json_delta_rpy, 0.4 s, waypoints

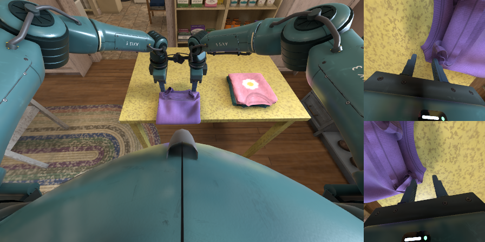R 603 -56 842, 12 1 -99, 99 -2 12, 40. L 602 89 841, 12 1 -99, -99 3 -12, 40. Base. Head 0 56. Camera 100 0 1281, 56 0 -83, 0 -100 0

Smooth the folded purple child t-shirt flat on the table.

{"right": {"position": {"x": 19.9, "y": 0.5, "z": -0.8}, "rotation": {"roll": 0.0, "pitch": -6.6, "yaw": 0.0}}, "left": {"position": {"x": 19.4, "y": 0.1, "z": -0.4}, "rotation": {"roll": 0.0, "pitch": -6.6, "yaw": 0.0}}, "base": {"forward": 0.0, "left": 0.2, "turn_left": 0.0}}
